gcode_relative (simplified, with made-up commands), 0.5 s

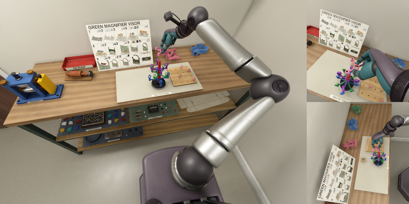R 621 13 255, -2 41 -91, 100 5 0, 8, tips 15 30 124, 16 61 125, 7 45 65, -10 42 58, -22 41 53. Base. Camera 14 143 642, 57 -8 -82, -13 -99 0

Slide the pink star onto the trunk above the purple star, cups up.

G91 G1 X-15.0 Y7.8 Z-20.2 A-0.1 B-0.2 C0.3 S0.0
M100 (thumb) -0.5 -0.3 0.5
M100 (index) 0.4 0.1 0.7
M100 (middle) 0.0 -0.1 -1.5
M100 (ring) -0.4 1.4 -1.5
M100 (little) -0.3 1.0 -0.9
